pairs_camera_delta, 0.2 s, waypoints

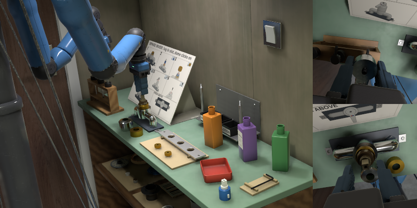R -60 -58 2024, 10 93 35, 46 27 -84, 40. L -216 -191 2170, 26 82 51, 48 36 -80, 38. Base. Camera 801, -10 -93 -35

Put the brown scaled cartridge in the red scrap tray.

R: position x=+2 y=+22 z=+8 rotation rx=+0.0 ry=-0.3 rz=+0.0 grip=-14 | L: position x=+0 y=-1 z=+1 rotation rx=-0.2 ry=-0.1 rz=+0.3 grip=-10 | base forward=+0 left=+0 turn_left=+0.0
